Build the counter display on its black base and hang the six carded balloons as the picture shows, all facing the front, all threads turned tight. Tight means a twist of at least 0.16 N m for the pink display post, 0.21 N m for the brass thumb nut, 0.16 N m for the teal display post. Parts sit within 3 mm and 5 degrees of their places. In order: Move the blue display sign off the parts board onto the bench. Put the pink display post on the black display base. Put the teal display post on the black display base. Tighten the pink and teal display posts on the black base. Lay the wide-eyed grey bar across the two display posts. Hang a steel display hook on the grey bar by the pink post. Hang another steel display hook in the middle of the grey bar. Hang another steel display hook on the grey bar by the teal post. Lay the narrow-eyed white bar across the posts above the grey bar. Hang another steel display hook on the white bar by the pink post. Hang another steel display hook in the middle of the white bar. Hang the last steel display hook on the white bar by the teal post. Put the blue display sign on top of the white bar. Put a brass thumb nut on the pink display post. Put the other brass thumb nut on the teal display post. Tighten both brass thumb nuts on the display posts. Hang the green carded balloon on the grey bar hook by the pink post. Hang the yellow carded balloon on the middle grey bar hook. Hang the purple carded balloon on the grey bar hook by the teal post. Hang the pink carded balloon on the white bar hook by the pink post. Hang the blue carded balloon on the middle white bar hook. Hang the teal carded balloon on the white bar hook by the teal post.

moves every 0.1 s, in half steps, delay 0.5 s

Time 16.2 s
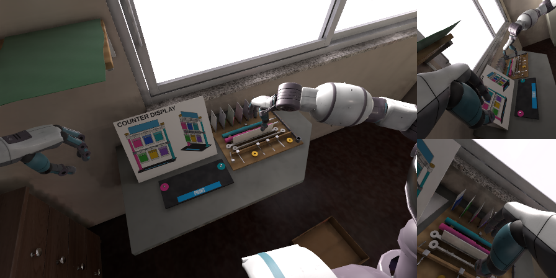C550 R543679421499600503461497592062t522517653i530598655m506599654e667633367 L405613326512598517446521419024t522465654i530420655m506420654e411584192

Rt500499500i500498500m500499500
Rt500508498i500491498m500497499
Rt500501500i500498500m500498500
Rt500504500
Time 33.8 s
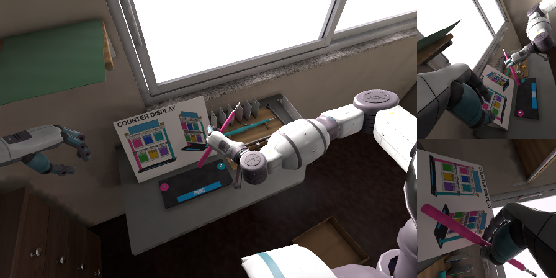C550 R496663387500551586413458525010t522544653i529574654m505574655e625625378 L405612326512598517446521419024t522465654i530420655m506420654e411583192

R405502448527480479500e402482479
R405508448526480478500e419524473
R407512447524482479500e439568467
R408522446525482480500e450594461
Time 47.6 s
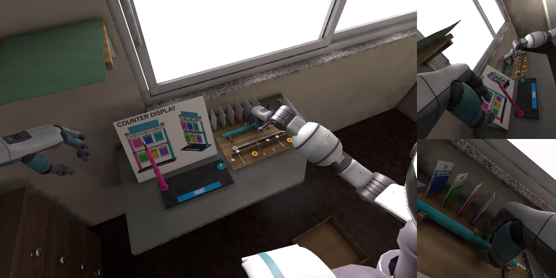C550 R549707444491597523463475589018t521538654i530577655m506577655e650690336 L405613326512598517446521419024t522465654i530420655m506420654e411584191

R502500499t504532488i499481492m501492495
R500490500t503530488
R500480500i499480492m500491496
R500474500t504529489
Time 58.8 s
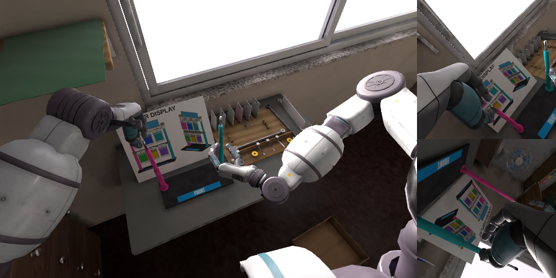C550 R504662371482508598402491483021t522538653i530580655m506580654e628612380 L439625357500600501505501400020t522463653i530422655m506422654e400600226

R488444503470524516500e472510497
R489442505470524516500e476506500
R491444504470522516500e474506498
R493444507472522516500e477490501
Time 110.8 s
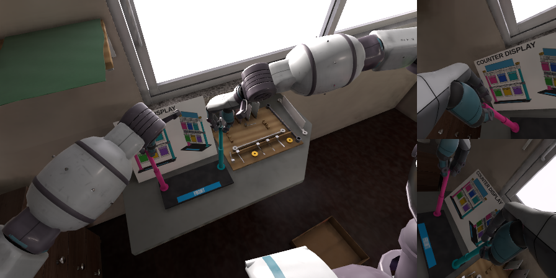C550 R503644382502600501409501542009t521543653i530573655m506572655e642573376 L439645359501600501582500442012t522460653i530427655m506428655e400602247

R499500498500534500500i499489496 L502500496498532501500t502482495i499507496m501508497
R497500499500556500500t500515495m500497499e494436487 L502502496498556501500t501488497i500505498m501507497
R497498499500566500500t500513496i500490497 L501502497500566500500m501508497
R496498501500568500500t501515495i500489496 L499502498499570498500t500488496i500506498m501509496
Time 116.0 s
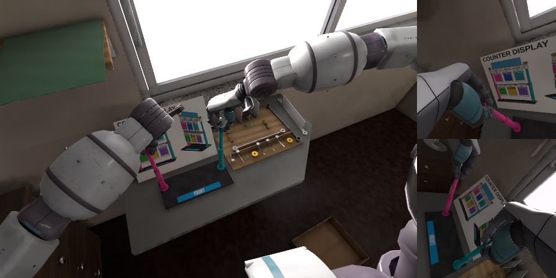C550 R503644382501600499415501552005t520544653i530571654m506569654e639566375 L439645360499600499575500434002t524456652i530436653m505431654e400602241

R497500502502580496500e408480489 L493502500502580496500
R497500502501578497500 L493500500502578496500
R497500502501578497500e412492487 L493500500501578497500
R498500501501580497500 L491500501501580497500
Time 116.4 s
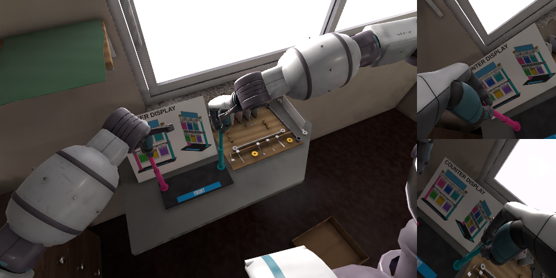C550 R503644382500600499456501590005t521545652i530571654m506569654e625560374 L439645359499600499527499404002t524456653i529436653m506431654e400600228

R498500501499564496500 L492500503501564497500t497487496m500507497
R497500499499532496500 L495500503501534497500
hold
R502500496
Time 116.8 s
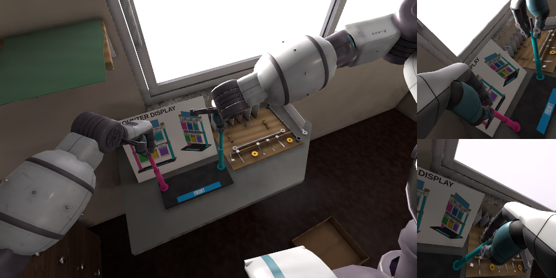C550 R503644383499600500511500599005t521545652i530571654m506569654e608558373 L439645358499600500471500404002t524455653i529435653m506430655e400599226

Lt496487495
Rt501507498i500495498m500498499 L495500503t498493498i500503499m500504499
Rt499500500i500499500m500500501 L495500503500498500500t501500500i500501500m500501500
Rt500499500i500501500m500501500 Lt500501500i500499500m500499500
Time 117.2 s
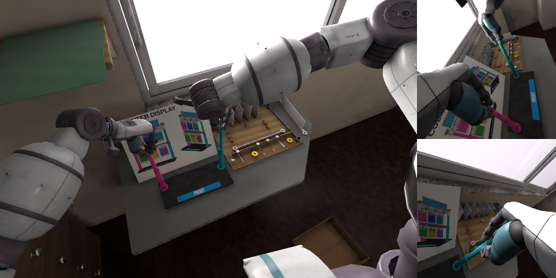C550 R502644383501600500546500589005t521545652i530571654m506569654e600559372 L439645358500600500439500421002t524455653i529435654m506430655e400600230

hold
R499502498500482500500t500499500i500501500m500501500 L495500503500482500500t499501500i500498500m500499500
R499502498500452500500i500501500m500502500e544488504 L496502505500452500500m500498500
R502500499498428501500t500496500i500503500m500505500 L498502504500428500500t499505500i499494500m500494500
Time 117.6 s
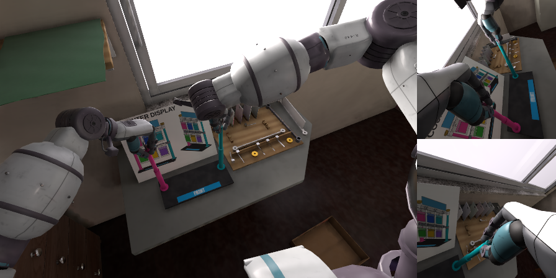C550 R502644383501600500545499589006t521544653i530572655m506569654e600559371 L439645358500600500439500420003t524456653i530435654m505430655e400600229

R503500498498420501500t500497500i499503499m500505500e582498510 L498502501500420500500t498507500i499488500m501491499
R502500499498422501500 L499502503500420500500t497507499i499486500m501494499
R500500500498422501500t500499500i500501500m500503500e586512509 L499500503500422500500t498503500i500490501m500498500
R500500500498418501500t500499500e590518509 L499500503500420500500t499499500i501498501
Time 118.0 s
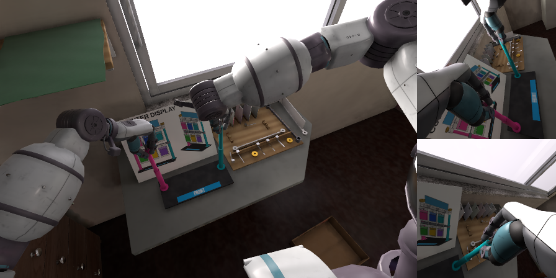C550 R502644383501600500532499595010t521543653i530575655m506571654e603558372 L439645359500600500452500412006t524457653i530434654m505429655e400600227

R504500499498414504500e594524507 L502500503499416503500i501502501
R504500499498412504500t500500501i500499500m500499500e590524504 L504500502499412503500i501500500m500502500e494506567
R506500501498416504500t500503501i500496500m500496501e574512498 L502500503499416503500t500496500i500503500m500505500
R502500503498422504500t500504500i500495500m500496500 L501496504499422503500t500496500i500505500m500505500
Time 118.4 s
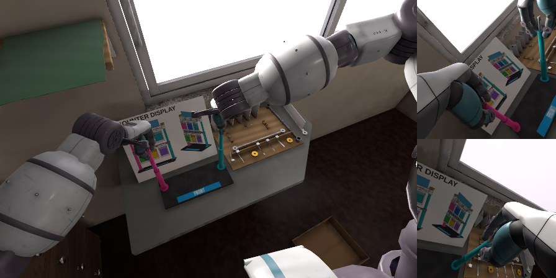C550 R502644382502600500478500598016t521540653i529578654m506576654e619559374 L439646359500600499505499400024t522465653i529420654m506421654e401599225

R501498502498426504500t500506500i500495500m500495500 L501502502497428502500t500496500i500505500m500505500
R501500502497430502500t500505500i500499500m500494500e538536506 L498500501497430502500t499496500i500506500m500506500
R502500503497432502500t500504500i500501500 L499500503497432502500t499496500i500506500m500506500
R502500503498434501500t500504498i500496498m500500499e517570515 L501500502497434502500t500501500m500506500
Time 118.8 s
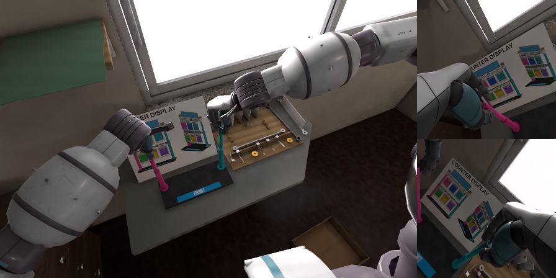C550 R503644382502600501427501568016t521540653i530576655m506576654e635562374 L439645359501600501560500420020t522462653i530420655m505424655e400600235

R502502503499442503500t500510496i500491497m500498497e513596520 L501502502496444501500i500506500m500501500e512506574
R501502502497466502500t501515494i500488496m500496497e507580514 L501500502496466501500i500506500m501501499
R500500500498496501500t500515495 L503500501497496502500t501494499i500503499m501504498
R497500499500530500500i499490497 L503502498498530501500t501487497i500505497m501507497
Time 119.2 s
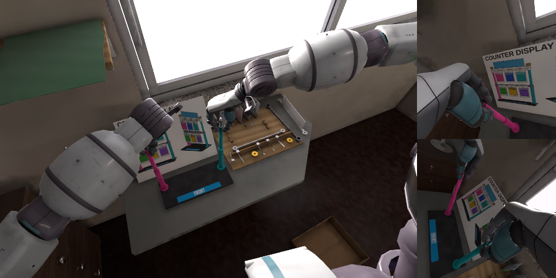C550 R503644382502600501405502531008t522544654i530574655m506571655e641566375 L439645360501600501588500453011t521459653i530427655m505430655e400602247

R497498499500554500500t500513496 L502500496500554500500t501482495i499507496m500509496
R497498499500564500500t500510497i499494498m501498499e489434488 L501500497499564498500i499508496
R497500499503568501500t502512496i499493498 L501502497499568498500m501509496
R496500501503570501500t502514495i499492497m501497498 L499502498502570499500
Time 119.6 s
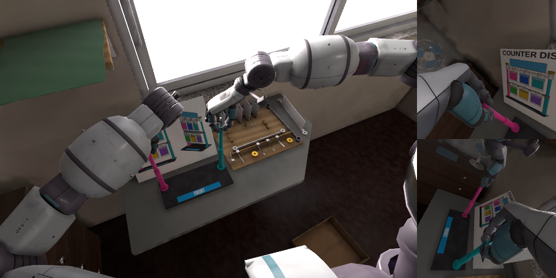C550 R504644382501600500400501501005t522546653i531572654m506570653e643581378 L439645360500600500598500482007t521459653i530434655m506430656e402604260

R497500502502572499500t502515495i499491497m500496498e458460495 L499502496502572499500
R497500502502576499500 L498502497501576497500t499485495
R497500502502582499500e429464495 L496502498502582496500
R497500502502586499500 L496502498502588496500
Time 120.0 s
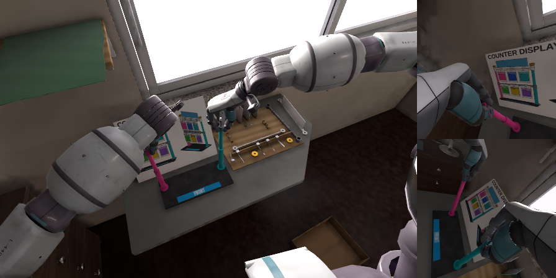C550 R503644382501600500409501541005t521545653i530571654m506571654e642570376 L439645360499600499583500444002t523456653i529435653m505431655e400603248

R497500502502584499500e411474493 L496500498502586496500
R497500502502580496500 L494500499502580496500
R498500504502578496500e408484489 L493500500502578496500
R498500504501578497500 L493500500501578497500
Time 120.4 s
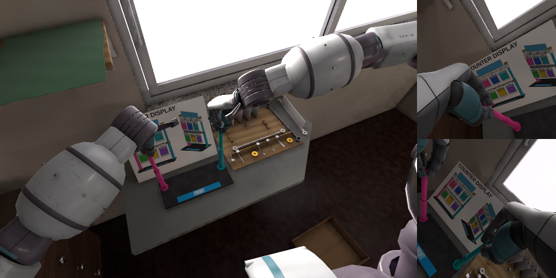C550 R503644382500600499443501582005t521546653i530571654m506571654e632564375 L439645359499600499542499409002t523456653i529435653m506431655e400600232

R499500503501580497500e415496488 L493500500501578497500t497485495i500506498
R499500503501574497500t503510497i500495498m500497499 L494498502501574497500
R501500502501548497500t504511497 L495498503501548497500
Rt506512496i499495498m501496498 L495498503499520498500
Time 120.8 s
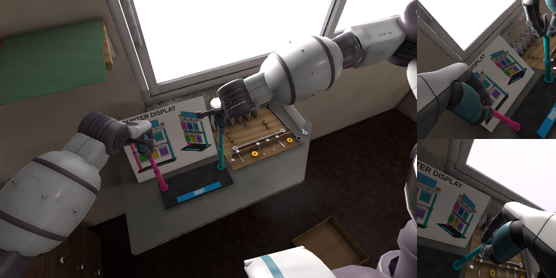C550 R502645382500600500498500600005t520546653i530571654m506571654e614560374 L439645358499600500484499401002t524456653i530435653m506431655e401599225

Rt506514496i499494498m501494498 L497498502499504498500
R504500499501500497500i499493498
Rt507515495 Lt496486495m501510496
hold
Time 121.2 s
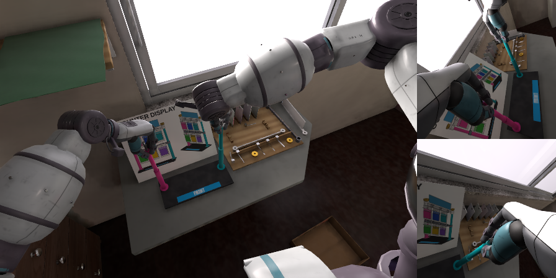C550 R502645383500600500544500590005t518546652i530570654m505572654e601561372 L439645358499600501441500419002t524455653i530435654m506431655e400600229

R503500501t505512496i499495498m500496498 Lt496489497i499505498m500507497
Rt502504499i500499499m500499499 Lt499496499i500502499m500503499
R501500502t500499500i500501500m500501500 L495498503t500501500i500499500m500500499
R501500502498498501500 L495500503498498501500m500499500
